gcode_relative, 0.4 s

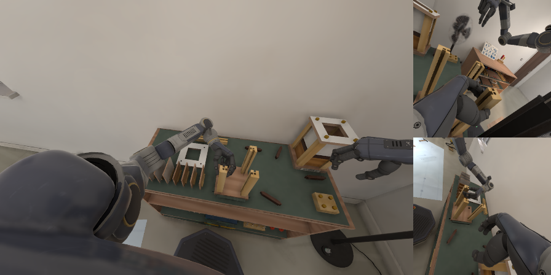R 443 -266 387, 0 0 -100, 23 97 0, 44, tips 15 17 124, 24 76 125, 6 76 125, -10 40 66, -21 39 59. L 367 77 220, -92 -23 -33, -25 97 2, 24, tips 15 -27 124, 23 -66 126, 6 -65 125, -10 -38 58, -22 -42 51. Base. Camera 105 31 753, 59 27 -76, 41 -91 0

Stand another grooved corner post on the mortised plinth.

T2 G91 G1 X0.0 Y-0.1 Z2.8 A0.0 B0.0 C0.0 S33.0
T2 M100 (thumb) -1.3 15.2 2.3
T2 M100 (index) 1.1 -11.5 1.2
T2 M100 (middle) 0.2 -10.5 1.4
